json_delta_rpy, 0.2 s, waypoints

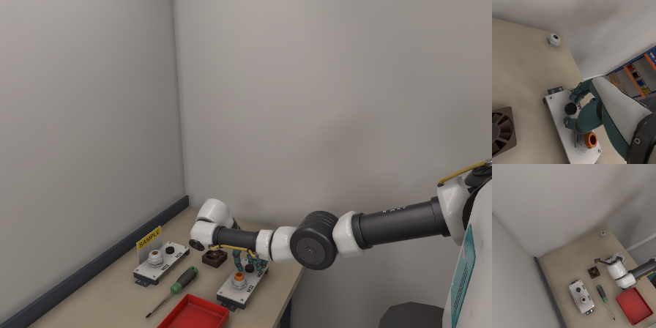R 527 -320 41, 0 0 -100, -75 -66 0, 39, tips 15 20 124, 24 74 125, 6 74 126, -10 40 64, -21 39 59. Base. Camera 147 416 693, 44 -82 -37, -88 -48 1

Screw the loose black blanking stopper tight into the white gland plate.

{"arm": {"position": {"x": -0.6, "y": -0.1, "z": -0.4}, "grip": 0.41, "thumb": {"thumb_x": 0.2, "thumb_y": 0.1, "thumb_z": 0.0}, "index": {"index_x": 0.0, "index_y": -0.4, "index_z": 0.1}, "middle": {"middle_x": -0.1, "middle_y": -0.3, "middle_z": 0.0}, "ring": {"ring_x": 0.0, "ring_y": 0.0, "ring_z": 2.0}, "little": {"little_x": 0.3, "little_y": 0.1, "little_z": -0.1}}, "base": {"forward": 0.1, "left": 0.0, "turn_left": 0.0}}
